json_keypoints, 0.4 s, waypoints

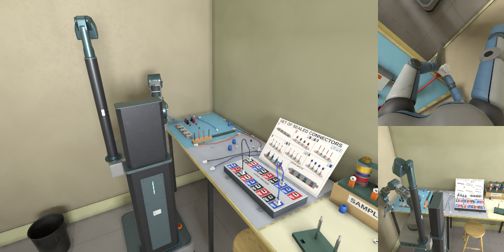R 534 -293 8, -1 -6 -100, 100 -1 -1, 28, tips 0 -23 158, 124 0 138, 0 24 158, -124 0 138. Base. Camera -1124 157 731, 84 -36 -40, -41 -91 -5
{"arm": {"points": [534.5, -286.2, 127.7, 509.5, -293.0, 8.0, 557.8, -293.3, 7.7], "thumb": [0.0, -23.4, 157.7], "index": [123.9, 0.0, 138.3], "middle": [0.0, 23.9, 157.8], "ring": [-123.9, 0.0, 138.3]}, "base": [0.0, 0.0, 0.000]}

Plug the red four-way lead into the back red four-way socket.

{"arm": {"points": [534.3, -288.2, 127.1, 521.6, -293.0, 7.3, 544.7, -293.3, 7.1], "thumb": [0.0, -15.8, 157.5], "index": [123.7, 0.0, 137.9], "middle": [0.0, 16.9, 157.6], "ring": [-124.3, 0.0, 138.3]}}
